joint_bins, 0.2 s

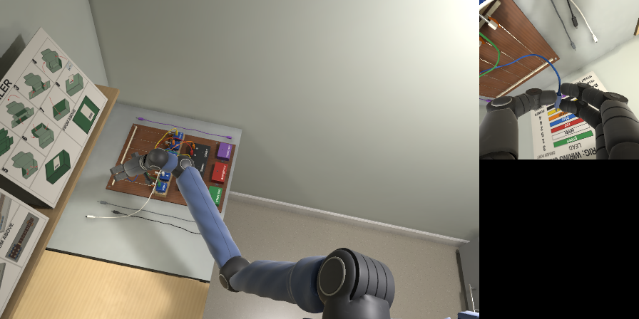R joints 22 10 47 89 -50 -71 -46, 828 -708 190, 64 -13 -76, 53 79 31, 3, tips 0 -15 158, 15 11 160, -15 11 160. Torso joints 934. Base. Camera 391 40 1557, -1 -56 -83, -98 -16 12

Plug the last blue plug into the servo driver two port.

128 128 128 128 128 128 128 1 128 128 128 128 128 128 128 128 128 128 128 128 128
